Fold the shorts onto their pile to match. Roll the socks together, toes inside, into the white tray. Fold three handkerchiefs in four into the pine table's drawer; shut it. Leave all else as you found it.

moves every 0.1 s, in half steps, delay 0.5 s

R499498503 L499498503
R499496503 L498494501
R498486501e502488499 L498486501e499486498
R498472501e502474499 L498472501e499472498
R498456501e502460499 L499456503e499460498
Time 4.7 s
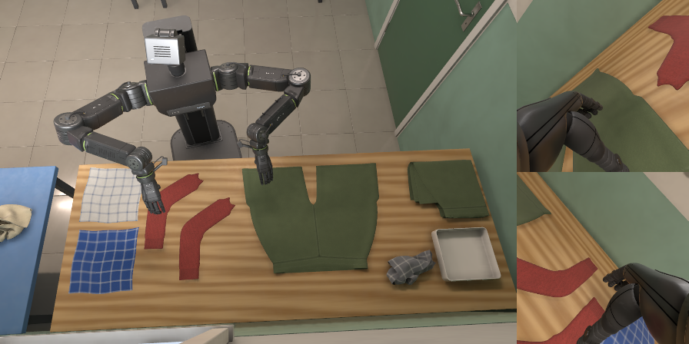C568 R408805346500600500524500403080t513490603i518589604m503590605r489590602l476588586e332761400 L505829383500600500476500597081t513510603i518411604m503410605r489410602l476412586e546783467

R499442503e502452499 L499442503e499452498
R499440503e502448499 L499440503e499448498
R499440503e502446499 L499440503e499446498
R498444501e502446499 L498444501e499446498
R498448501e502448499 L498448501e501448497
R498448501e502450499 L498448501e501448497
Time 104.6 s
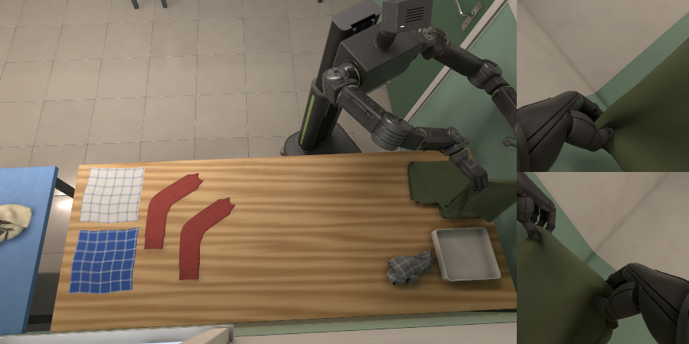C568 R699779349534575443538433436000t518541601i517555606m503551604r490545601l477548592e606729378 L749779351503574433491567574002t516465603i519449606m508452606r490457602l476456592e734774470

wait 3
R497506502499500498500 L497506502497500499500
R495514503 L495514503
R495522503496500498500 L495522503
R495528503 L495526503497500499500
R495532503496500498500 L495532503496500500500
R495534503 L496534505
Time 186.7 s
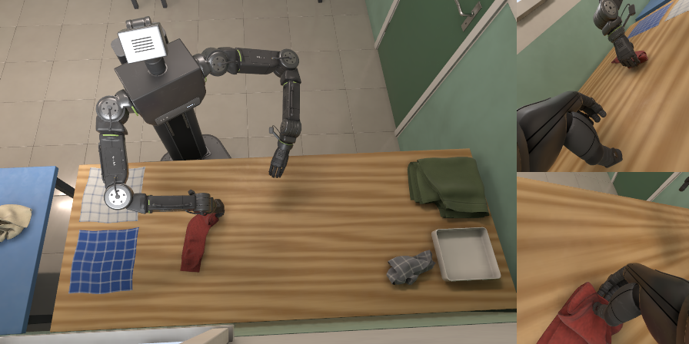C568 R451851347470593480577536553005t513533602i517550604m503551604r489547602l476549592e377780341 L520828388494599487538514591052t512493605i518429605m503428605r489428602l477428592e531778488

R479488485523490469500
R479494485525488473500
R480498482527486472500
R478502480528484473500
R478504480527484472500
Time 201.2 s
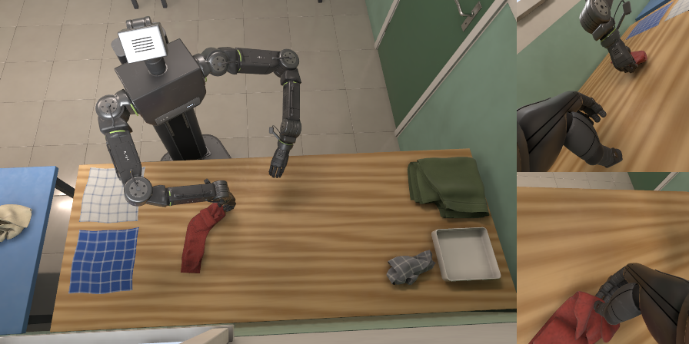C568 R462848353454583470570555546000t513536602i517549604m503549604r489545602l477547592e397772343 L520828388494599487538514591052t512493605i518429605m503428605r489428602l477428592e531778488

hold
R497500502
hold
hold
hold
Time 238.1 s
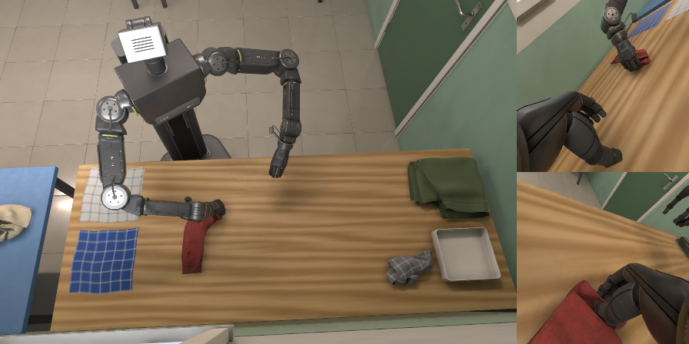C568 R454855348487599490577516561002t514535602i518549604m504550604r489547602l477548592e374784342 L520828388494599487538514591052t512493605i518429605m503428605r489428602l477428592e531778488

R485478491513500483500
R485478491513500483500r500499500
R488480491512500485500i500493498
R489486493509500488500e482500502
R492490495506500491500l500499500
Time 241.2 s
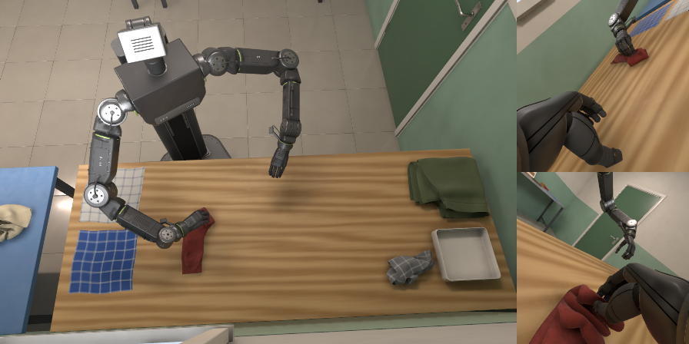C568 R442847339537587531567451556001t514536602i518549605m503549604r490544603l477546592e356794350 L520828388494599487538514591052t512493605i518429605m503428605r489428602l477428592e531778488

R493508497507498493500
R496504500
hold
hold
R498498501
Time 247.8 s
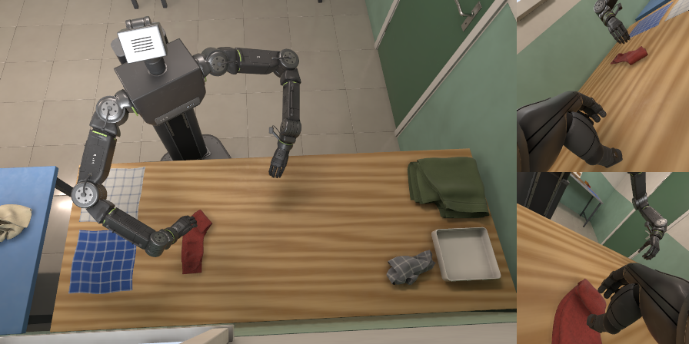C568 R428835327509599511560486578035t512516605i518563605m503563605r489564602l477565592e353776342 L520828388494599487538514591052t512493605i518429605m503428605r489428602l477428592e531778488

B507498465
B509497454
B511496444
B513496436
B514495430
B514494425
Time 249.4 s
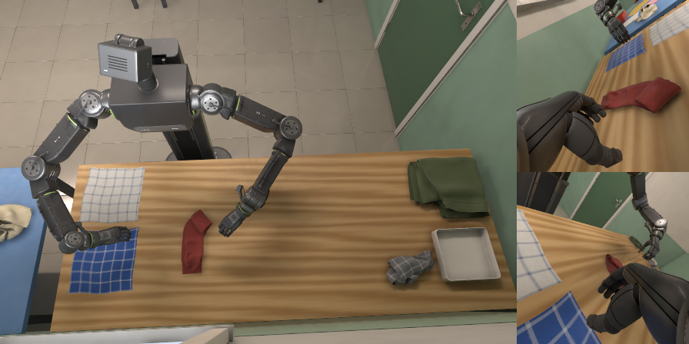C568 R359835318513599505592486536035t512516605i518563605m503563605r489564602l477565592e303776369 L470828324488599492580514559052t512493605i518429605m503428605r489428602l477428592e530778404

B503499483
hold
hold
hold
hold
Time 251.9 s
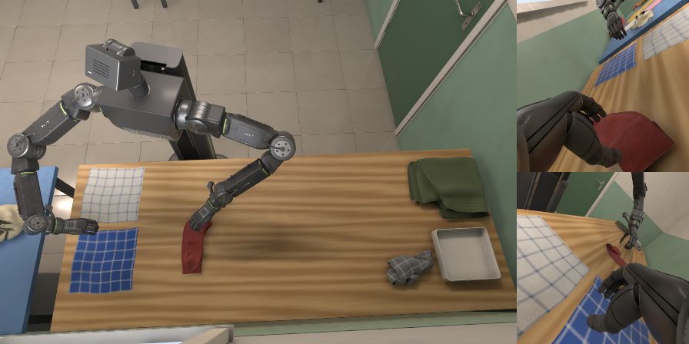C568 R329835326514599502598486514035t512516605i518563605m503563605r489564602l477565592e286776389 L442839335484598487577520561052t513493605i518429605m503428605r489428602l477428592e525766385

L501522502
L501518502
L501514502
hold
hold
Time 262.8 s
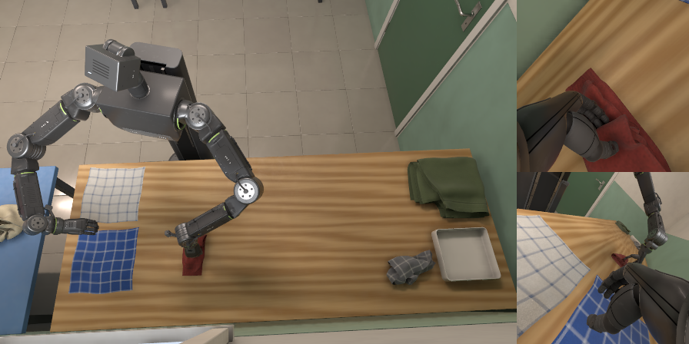C568 R329835326514599502598486514035t512516605i518563605m503563605r489564602l477565592e286776389 L433852311498589546496454589030t513483604i518441605m503440605r489440602l477439592e495773345

L500476507474500500500t500508500i500494500m500494500r500494500l501496500
L500468512476500499500t500502500i500498500m500498500r500498500l500498500
L501462516478500499500t500504500i500495500m500495500r500495500l500495500
L501458516481500500500t500501500
L502462515486500499500t500502500i500496500m500496500r500496500l501499500
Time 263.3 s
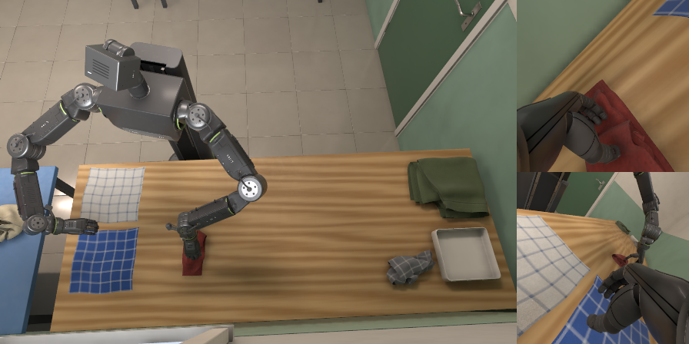C568 R329835326514599502598486514035t512516605i518563605m503563605r489564602l477565592e286776389 L433850308499598518496482598045t512490605i518432605m503432605r489432603l477430592e498774348

L501468513488500500500l500499500
L501480509
hold
Ll500499500
hold
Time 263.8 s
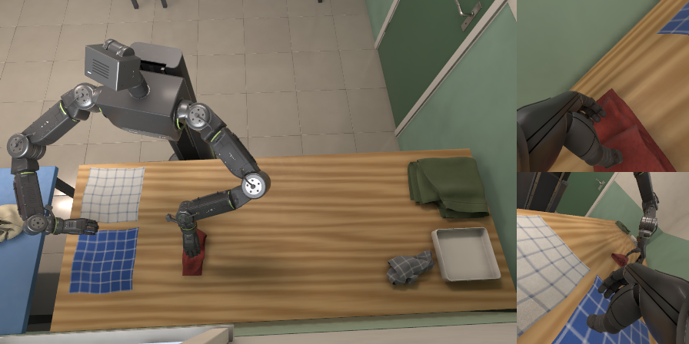C568 R329835326514599502598486514035t512516605i518563605m503563605r489564602l477565592e286776389 L433843310500600503496497600055t512494605i518427606m503427605r489427603l477425592e502773351

hold
L502502515494504499500t500502500i500498500m500498500r500498500l500498499
L503504528488508500500t500503500i500497500m500497500r500497500l500497499
L503508543481512500500t500504500i500496500m500496500r500496500l500497499
L504508549478514502500
L504512549473516502500t500504500i500497500m500497500r500497500l500498499
L503518543472518501500i500497500m500497500r500497500l500498499e514516519
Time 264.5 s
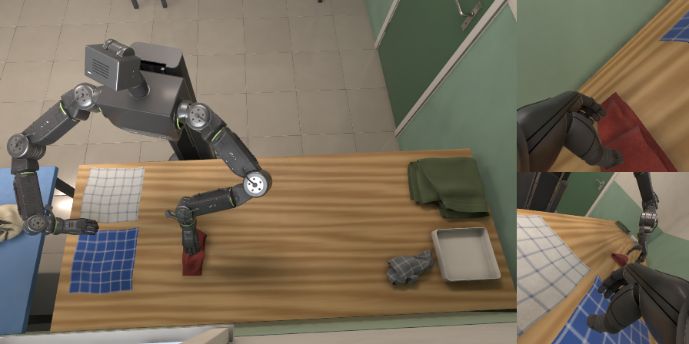C568 R329835326514599502598486514035t512516605i518563605m503563605r489564602l477565592e286776389 L433841310500600500496500600057t512495605i518426606m503426605r489425603l477424591e502772351

L501530532479514501500
L499544522
L500546512
L501540506
L500530504
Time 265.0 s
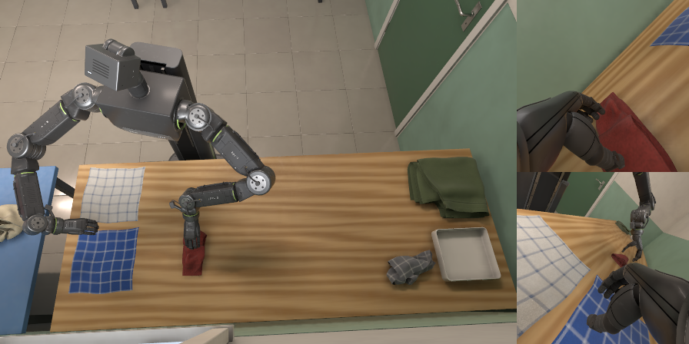C568 R329835326514599502598486514035t512516605i518563605m503563605r489564602l477565592e286776389 L433842318499599485505515599067t512500605i518421606m503421605r489421603l477421590e506776356

L499522503
L501518502
L501512502
hold
hold
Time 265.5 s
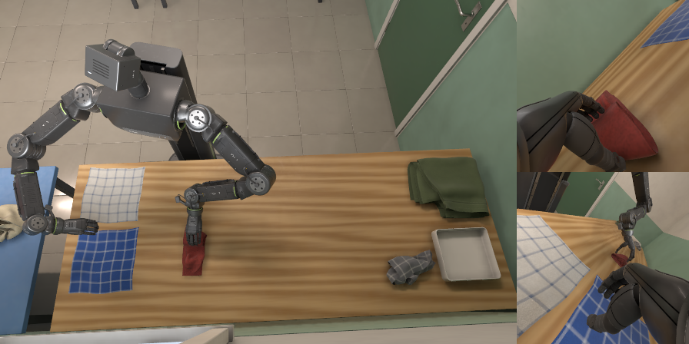C568 R329835326514599502598486514035t512516605i518563605m503563605r489564602l477565592e286776389 L433850322498598479510522597070t512502605i518419606m503419605r489419603l477421590e505779357

Lt501501500
hold
hold
Lt501499500m500501500r500504499l500501501
L502502499496500500500t501494500i499503500m500502500r500505499l500502501
L501502497t501489501i499505501m500503500
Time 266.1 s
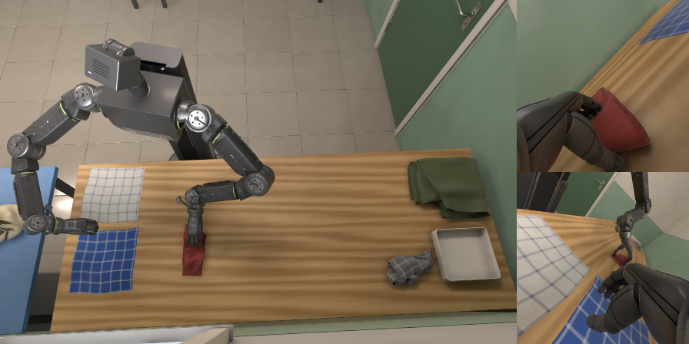C568 R329835326514599502598486514035t512516605i518563605m503563605r489564602l477565592e286776389 L433854322498598479510521597070t512501605i518419606m503419605r489419603l477421590e504781357

L500502496496498500500t501491501r500503500l500502501
L500504496496498500500t501488500i500506500m500504500r500503500l500503501
L501504494494500501500t501491500
L501504494493500500500t501491500i500504500m500503500r500503500
L501502494493500500500t500491499i500505500m500505500r500505500l500504500
L500502496493500500500t500491499i500506500m500506500r500506500l500505500
L500502496494500501500i500506499m500506499r500506500l500506500
L500500496492500502500t500493499i500507499m500507500r500507500l500506500
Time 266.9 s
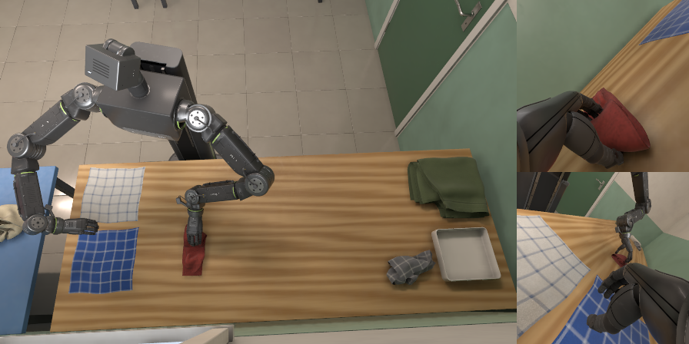C568 R329835326514599502598486514035t512516605i518563605m503563605r489564602l477565592e286776389 L433854321498597477509523597059t512495605i517424606m503423605r489424602l477423591e504782357

L501498497491500501500t500493499i500507499m500507500r500507500l500507500
L500498496491500501500t500496499r500507500l500506500
L500500496491500501500i500504500m500504500r500506500l500505500
L500500496491500501500t500501500m500503500r500505500l500504500
L501500497489500502500t500499500i500503500m500503500r500504500l500503500
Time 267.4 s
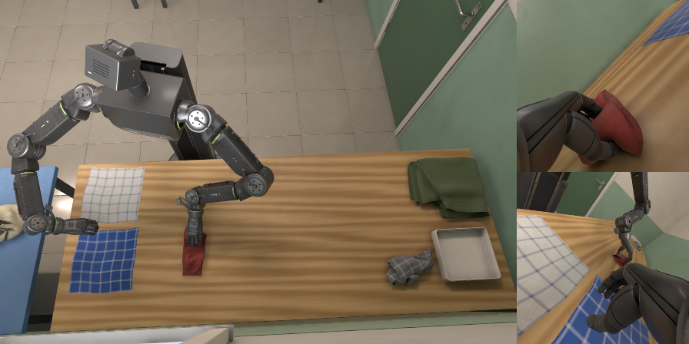C568 R329835326514599502598486514035t512516605i518563605m503563605r489564602l477565592e286776389 L433854320497596473510527596039t513483604i517431606m503430605r489431602l477430592e504783357

L501500497489500502500l500503500e492504495
L501500497487500501500t500496500i500503500m500502500r500502500
L500500496487500501500t500491498i500505499m500503499r500502500l500502500
L500502496485500502500t500491498i500506499m500504499r500502500e495518508
L500502496482500502500t500491498m500504499r500503500l500502500
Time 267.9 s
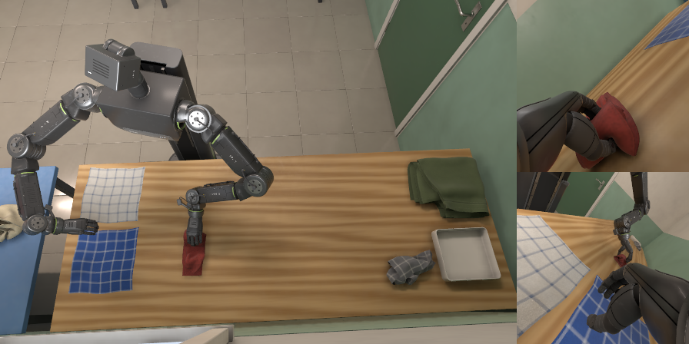C568 R329835326514599502598486514035t512516605i518563605m503563605r489564602l477565592e286776389 L433854318497594466509534594029t513479604i517438605m503438605r489441602l477439592e503784357

L501500497480500503500i500505499l500502500e498526515
L501500497478500502500m500503500r500503500l500502500e498530520
L501502497478500502500t500495499i500504499l500502500e499532524
L500502500482500502500i500504499m500502500l500502500
Lt500495499m500502500r500502500l500502500e501520516
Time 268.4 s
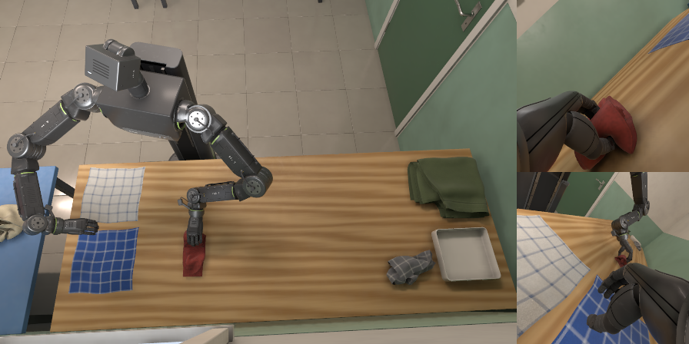C568 R329835326514599502598486514035t512516605i518563605m503563605r489564602l477565592e286776389 L433854317496591459509542590021t513474603i517442605m503441604r489443602l477442592e502785357

Li500505500m500502500
Lt500495499r500502500l500502500
Li500505499m500502499r500502500
Lt500494499i500506499m500503500r500503500l500502500
Lm500503499
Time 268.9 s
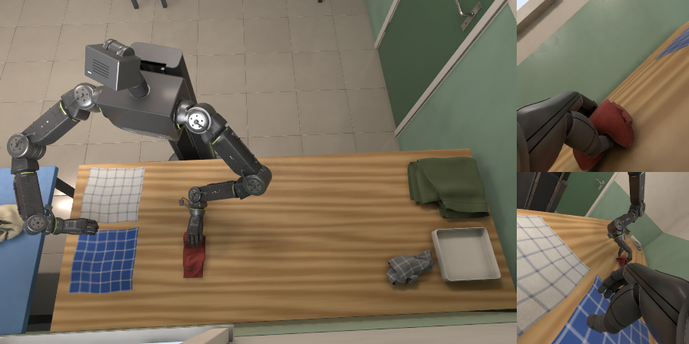C568 R329835326514599502598486514035t512516605i518563605m503563605r489564602l477565592e286776389 L433854316495583445509555583014t513471602i517444604m503444604r489446602l477445592e502792362

hold
Lt500493498i500506498m500503499r501503499l501502500
hold
hold
hold
Lr500502500
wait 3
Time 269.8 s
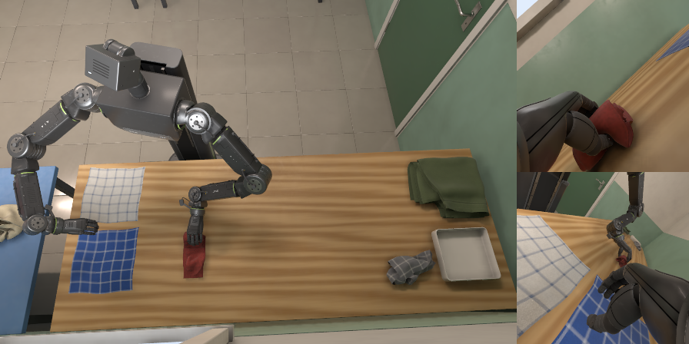C568 R329835326514599502598486514035t512516605i518563605m503563605r489564602l477565592e286776389 L433854316495583444508556582012t513471603i518446605m503447605r490449603l477449592e502792363

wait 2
L501496497507498500500e506498506
L501490494516498499500
L502486492527496498500
L501482490531496497500
L498480489536496497500
L498480489536496497500
L500482488538498497500t501492498
L502482487538498497500
L501482486538498497500m500502500
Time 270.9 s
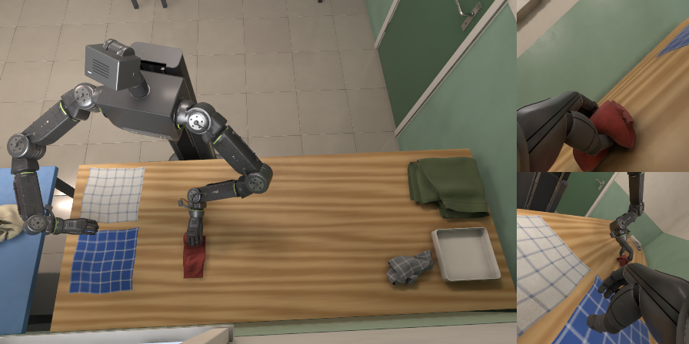C568 R329835326514599502598486514035t512516605i518563605m503563605r489564602l477565592e286776389 L433853315496588453507547588011t513471603i518446605m503447605r489450603l477449592e503791363

L499482484538496497500i499506499
L500484481538496497500m500503499r500502499l500501500e488468470
L500486481539496499500t500491497
L500488481539496499500r500503500
L500492481539496499500i500506499r500502500l500501500
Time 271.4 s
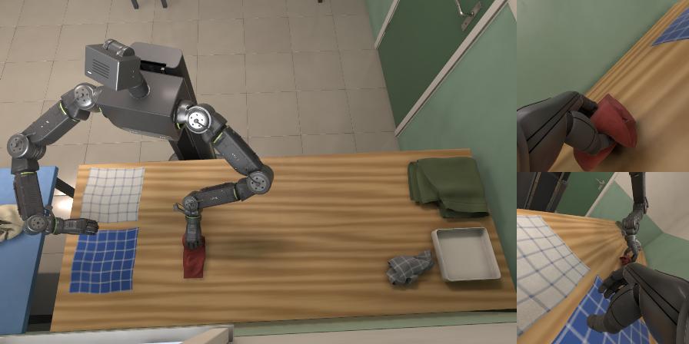C568 R329835326514599502598486514035t512516605i518563605m503563605r489564602l477565592e286776389 L433850313499598478506522597011t513471604i518446605m503447605r490450603l477449592e505785360

L500494481539498499500
L501496478539498499500
L501498478539498499500t501490497i500506498m500503500
L501500478539496499500
L502500477539496499500r500502500l500501500
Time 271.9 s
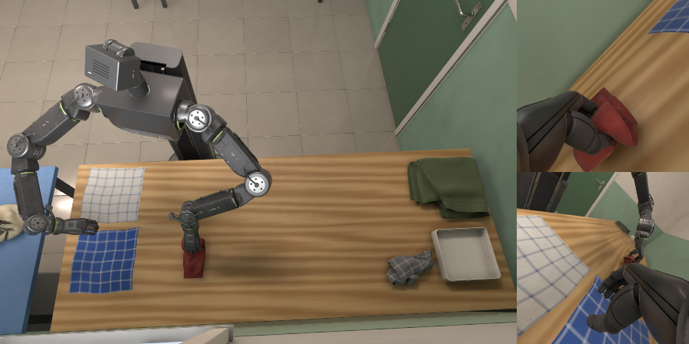C568 R329835326514599502598486514035t512516605i518563605m503563605r489564602l477565592e286776389 L433847310500600507503493600010t513471604i517447605m503449604r489451603l477450592e503779354

L502502480539496499500i500506498
L502502480539498499500e456490466
L502504480538498500500e452486464
L502506477538496500500e446484463
L502508477538496500500e439490462
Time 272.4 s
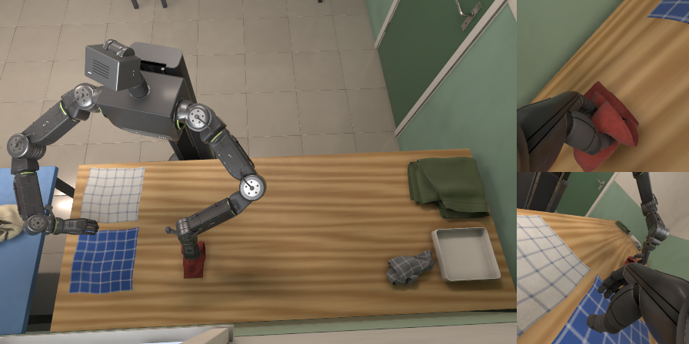C568 R329835326514599502598486514035t512516605i518563605m503563605r489564602l477565592e286776389 L433847305500593538501462593010t513471604i517448605m503450605r489451603l477451592e497777348

L501510478538496500500e434494465
L501512478535496500500e429500469
L501512483531496500500e428506471
L502510487525498499500e435508479
L500506493e457506487
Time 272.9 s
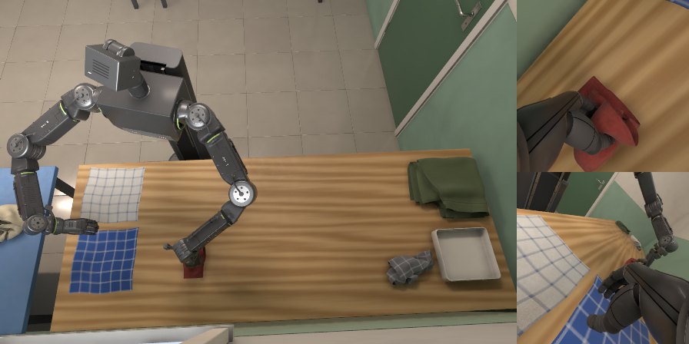C568 R329835326514599502598486514035t512516605i518563605m503563605r489564602l477565592e286776389 L434848302499579561499439579010t513472604i518448605m503450605r489452603l477452592e490775342

L499502498507500500500
hold
L501498502500500500500
hold
hold
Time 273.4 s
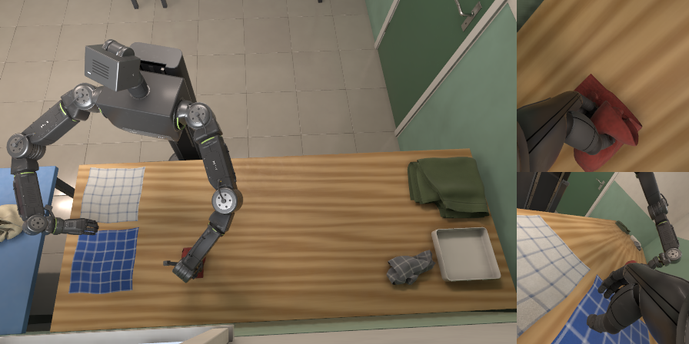C568 R329835326514599502598486514035t512516605i518563605m503563605r489564602l477565592e286776389 L434850298497563578497422563010t513472604i518448605m503450605r489452603l477452592e476775336

hold
L501498502496500500500
L502500499491500501500e504490500
L502500496488500500500t500490497i500505499
L501500494486500499500
L501502494483500499500t500493498i500503499m500501499r500500499l500499500e508486498
L501502494481500500500t499499500i500500499m500498500r500496499l500495500
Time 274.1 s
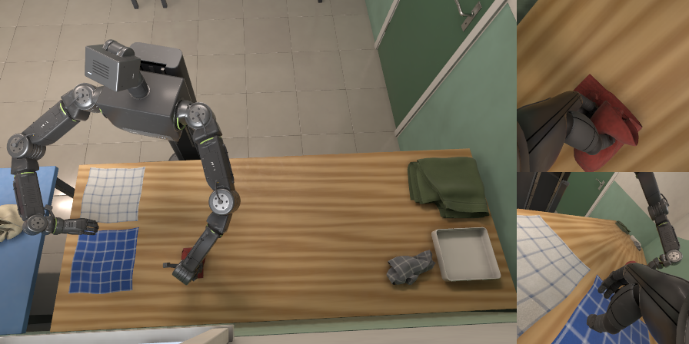C568 R329835326514599502598486514035t512516605i518563605m503563605r489564602l477565592e286776389 L433850298497561579498421561010t513472604i518448605m503450605r489452603l477452592e474775335

L502500492481498500500t499505500i500496500m500494500r500492499l500492500
L502498492478498499500t499504500i500498500m500496500l500494500
L502498492476500499500t499509500i500494501m501492501r501490500l500492500
L502496492471500499500t500505500i500497501m501495501r500497500l500496500
L499496491469500500500t500510499i500492500m501490500r500493500l500492500
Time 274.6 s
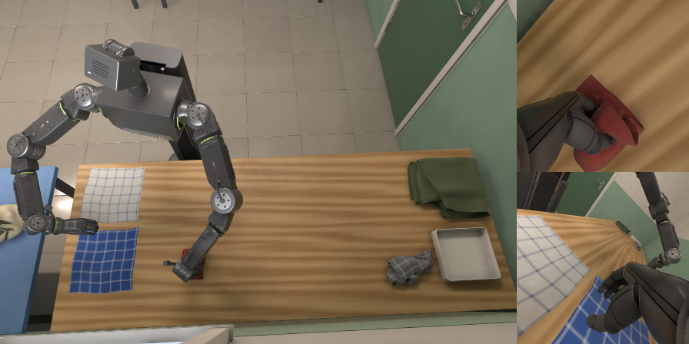C568 R329835326514599502598486514035t512516605i518563605m503563605r489564602l477565592e286776389 L434851296498568573497426568010t513472604i518448605m503450605r489452603l477452592e476773336

L501496490467500499500t500502500i500499500m500495500r500499500l500497500
L501496490464500499500t500505500i500494500m500494500r500494500l500493500
L502496487462500500500t500501501i500498500m499499500r500497500l500496500
L501494486462500500500t500506500i500493500m500495500r500492500l500492500
L501494483464500499500t500501500i500498500m500499500r500498500l500498500
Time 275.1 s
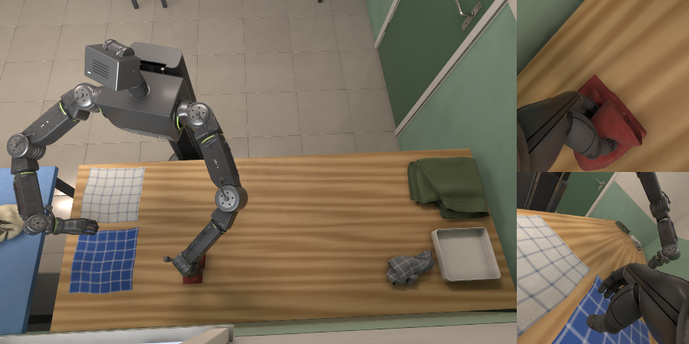C568 R329835326514599502598486514035t512516605i518563605m503563605r489564602l477565592e286776389 L434851294498580559496441580027t512481605i518441606m504441606r489441602l477441592e482769337

L500492481462500500500t500506500i500494500m500494500r500494500l500494499
L501490478460500499500t500501500i500499500m500499500r500499500l500499499e509498504
L501488476458500500500t500507500i500493500m500493500r500493500l500493499
L501486476460500499500t500502500i500498500m500499500r500498500l500499500
L501482486467500499500t500506500i500494500m500494500r500494500l501497500
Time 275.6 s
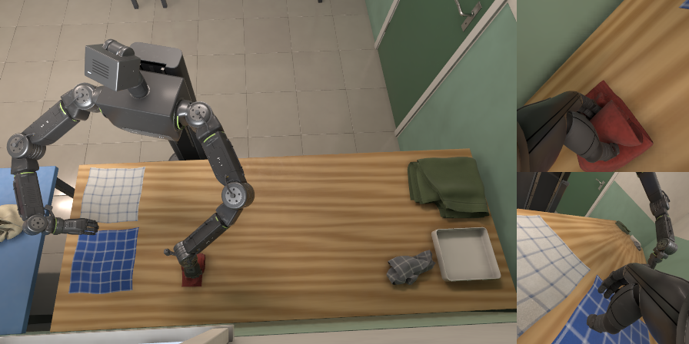C568 R329835326514599502598486514035t512516605i518563605m503563605r489564602l477565592e286776389 L434851290499592539496461592038t512486605i518436606m503435605r489435602l477433592e486767339

L501476497476500499500t501503500i500498500m500498500r500498500l500498500
L500468507481500500500t501504500i500496500m500496500r500496500l501498500
L499462514486500499500m500497500
L501458516488500500500t500502500l500498500
L501460516t500502500i500498500m500498500r500498500l500497499
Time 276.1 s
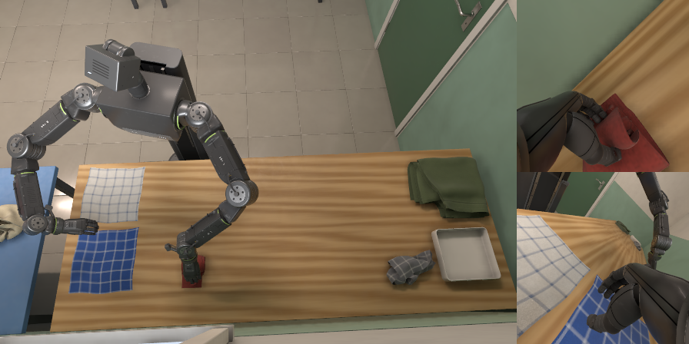C568 R329835326514599502598486514035t512516605i518563605m503563605r489564602l477565592e286776389 L434849284500599511496489599051t512492605i518429606m504429605r489429602l476426591e489767340

L501466516496500500500
L501472513496500500500
hold
L500490504
hold
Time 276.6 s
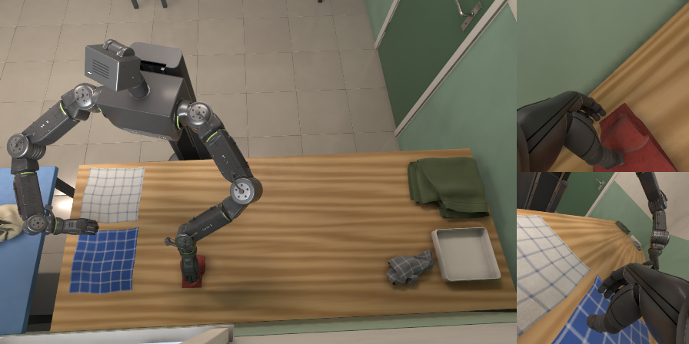C568 R329835326514599502598486514035t512516605i518563605m503563605r489564602l477565592e286776389 L434843284500600496496504600059t513496605i518425606m503425605r489425602l477424591e493766343

hold
hold
hold
L499506514492502498500t500502500i500498500m500498500r500498500l499497499e500502500
L500514526483504499500t500504500i500496500m500496500r500496500l499496498
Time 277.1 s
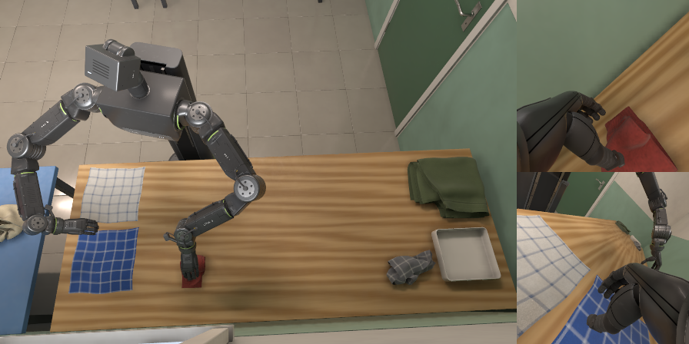C568 R329835326514599502598486514035t512516605i518563605m503563605r489564602l477565592e286776389 L434838286500600493496507600061t513498605i518424606m503424605r489423602l477423591e496765344

L499524536476506499500r500497500
L498532539472506501500r500497500l500497499
L499544536477504500500
L499552529t500501500m500499500
L501550516
L501544509
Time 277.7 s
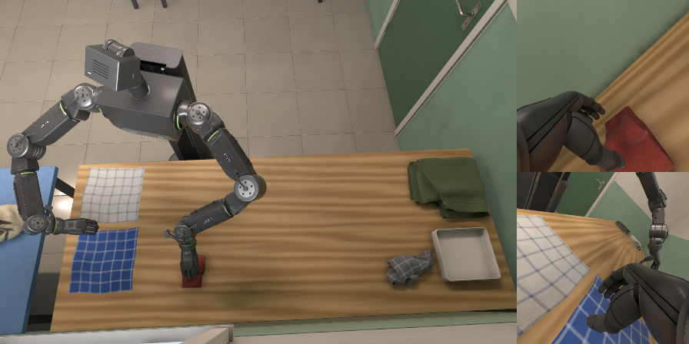C568 R329835326514599502598486514035t512516605i518563605m503563605r489564602l477565592e286776389 L434839288501599488497512599066t513500605i518421606m503421605r489421602l477421590e496765344

L500534504e488514496
L502526503
L499518503
L499514503
hold
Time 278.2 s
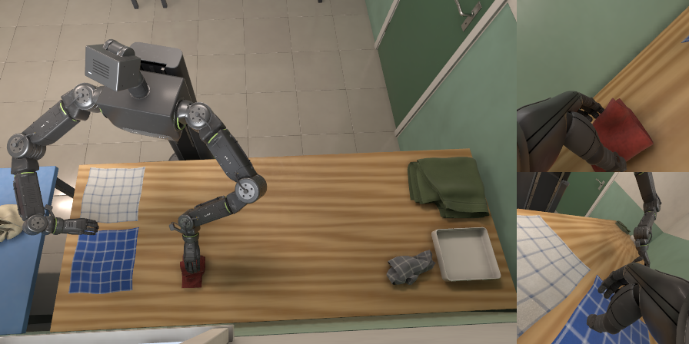C568 R329835326514599502598486514035t512516605i518563605m503563605r489564602l477565592e286776389 L434848294501597476499524597070t513502605i518420606m503419605r489419602l477419589e496773346

L501504502i500499499
hold
hold
hold
hold
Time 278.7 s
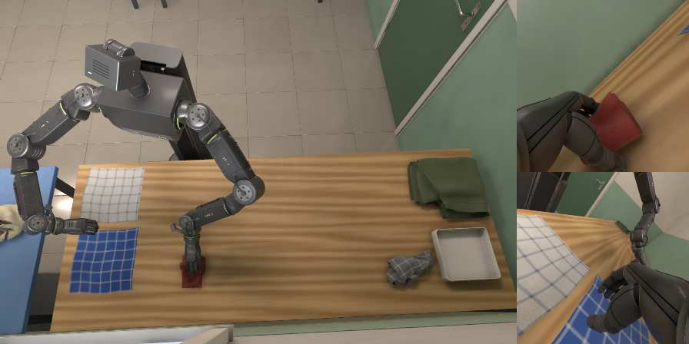C568 R329835326514599502598486514035t512516605i518563605m503563605r489564602l477565592e286776389 L433853294500597476499524597071t513503605i518420606m503419605r489418602l477418589e495775346

Lt500499500i500503501r500504500l500503501
L502502499497500499500t500494501i500506501m500502500r500507500l500505502
L501502497496500500500t500489501i500508501m500503500
L502504496494500501500t500491501i500505501m500502500
L501504494494500501500t501489501i500505501m500502500l500502501
L501504494493500500500t501491500i500505500m500503500r500502500
L501504494493500500500
L503504493493500500500t500493500i500504500r500502500l500502500
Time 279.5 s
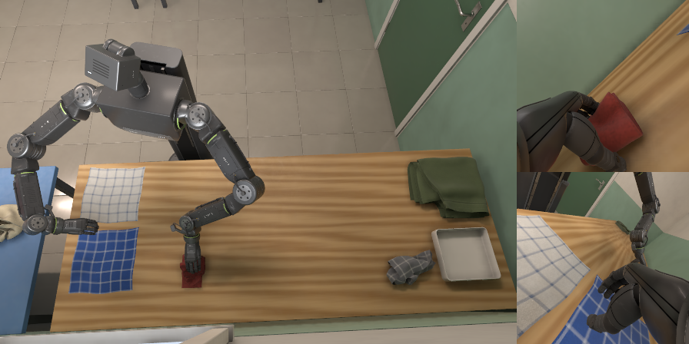C568 R329835326514599502598486514035t512516605i518563605m503563605r489564602l477565592e286776389 L433853294500597476499524597069t512502605i518421606m503420605r489423602l477422591e494775346

L503504493493500500500t500493499i500505500m500504500r500505500l500504500
L502504496493500500500t500493499i500506500m500505500r500505500l500505500
L502504496490500499500t500493499i500506499m500505500r500505500l500504500
L501502494490500499500t500492499i500508499m500507500r500507500l500506500
L501500494490500499500t500492498i500509498m500507499r500508500l500507500
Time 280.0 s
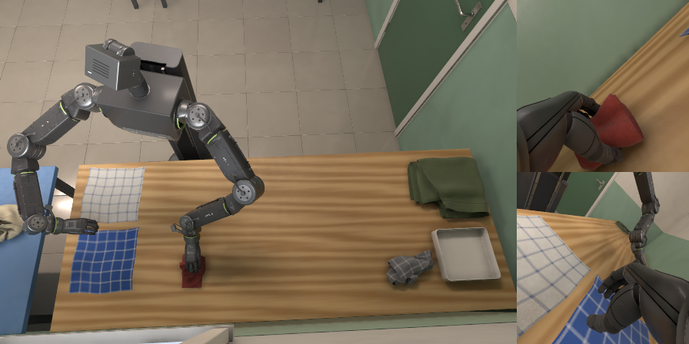C568 R329835326514599502598486514035t512516605i518563605m503563605r489564602l477565592e286776389 L433853293500596472499528596053t513491605i518427606m503423605r489426602l477424592e494776346

L500500496491500501500t501492498i500509499m500507499r500508500l500507500
L501500497488500500500t501493498i500508499m500506499r500507500l500506500
L501502497488500500500m500505500r500506500l500505500
L501500497487500501500t500495500i500506500m500504500
L500500496487500501500t500495500i500506500m500503500r500504500l500503500
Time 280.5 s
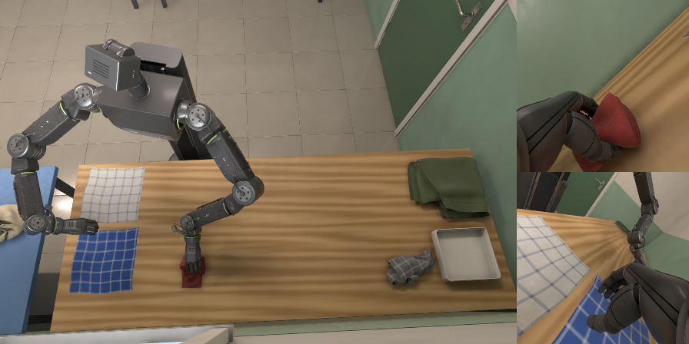C568 R329835326514599502598486514035t512516605i518563605m503563605r489564602l477565592e286776389 L434854291500594467500533594039t513483604i518433605m503430605r489432602l477431592e494778346

L501502494484500501500t500494499m500503500
L501502494483500499500t500493499i499507499m500504500r500505500l500503500e490512499
L501502494481500500500l500503500
L502502496479500501500t500493499i499507499m500503500r501504500l500503500
L501504497475500501500t501492498i500508498m500503499r501504499l500503500
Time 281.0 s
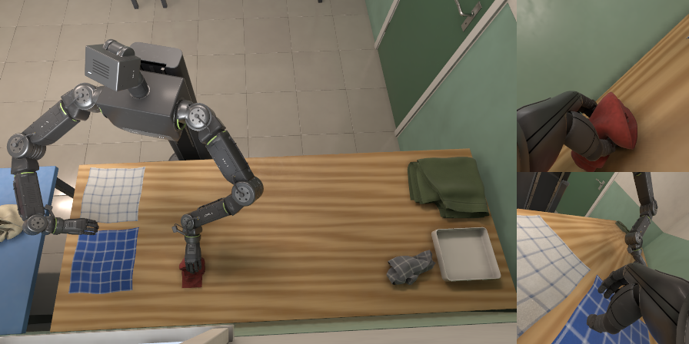C568 R329835326514599502598486514035t512516605i518563605m503563605r489564602l477565592e286776389 L434854290500592460500540592025t513477603i518440605m504438605r489441602l477440592e493780347

L501504497475500501500
L501502497481500500500m500503499r500504499l500502500e492528510
L502502499488500500500m500502500
hold
hold
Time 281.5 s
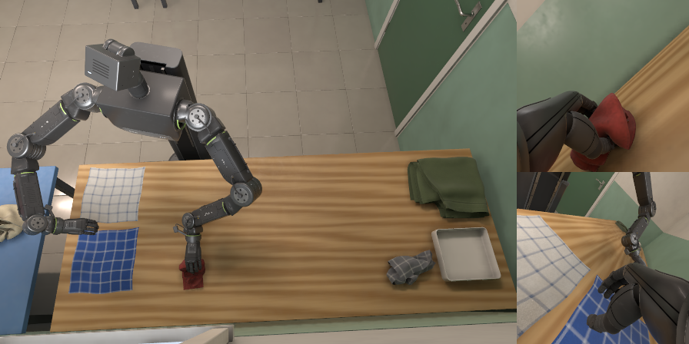C568 R329835326514599502598486514035t512516605i518563605m503563605r489564602l477565592e286776389 L434854288500586449500551586020t513475603i517443605m504443605r489445603l477444592e492782347

Lt500493499
Li500508498
Ll500501500
Lt500492498m500502499r500503500
hold
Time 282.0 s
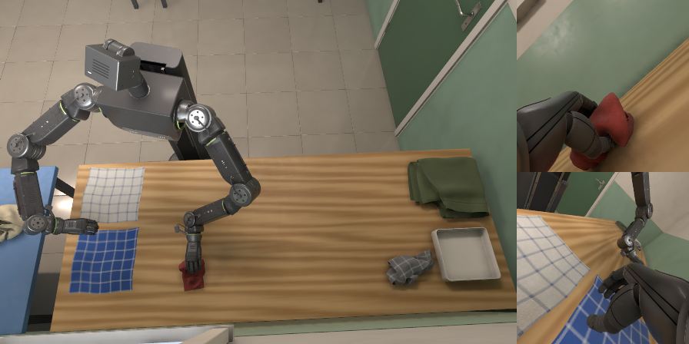C568 R329835326514599502598486514035t512516605i518563605m503563605r489564602l477565592e286776389 L433854288500579439500561579017t514474603i518444605m504444605r489447602l476447592e491787349

hold
Lm500502500
hold
hold
Ll501501500
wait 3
L502494508504500500500
L502488518512502500500
L501484528516502499500i499508498
L500484538519504500500m500502499r501503499
L501486551521504499500i500508498
L499490564521504499500
L500492575521502499500m500502500
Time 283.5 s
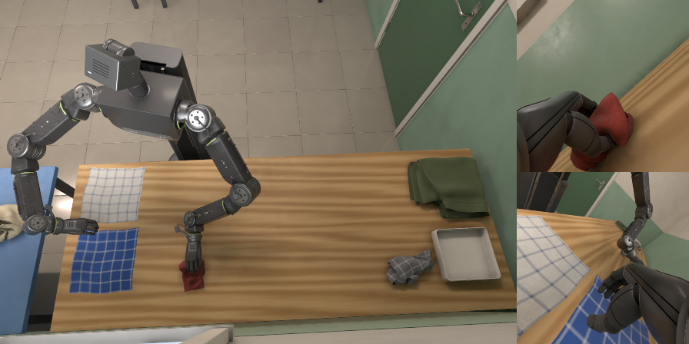C568 R329835326514599502598486514035t512516605i518563605m503563605r489564602l477565592e286776389 L433854288500579439500561579017t514473603i518444605m504445605r489447603l477448592e491787349

L497494582521502499500t500491498
L497494579519502500500e518490510
L499494571519504500500i499508498r500503499l500501500
L500494549521502499500t500490497m500502499
L500494531525502499500i499508498
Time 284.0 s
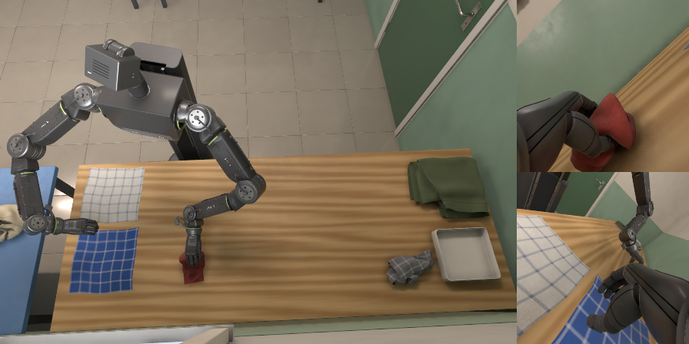C568 R329835326514599502598486514035t512516605i518563605m503563605r489564602l477565592e286776389 L433851297499587450502550587016t514474604i518445605m503446604r490448603l477448592e497783351

L499490510531500497500l500501500
L501486497537500499500i500508498m500502500r500503500
L500484493539498499500
L499482491541498498500
L500484488541498498500t500489497i500508498e496462482
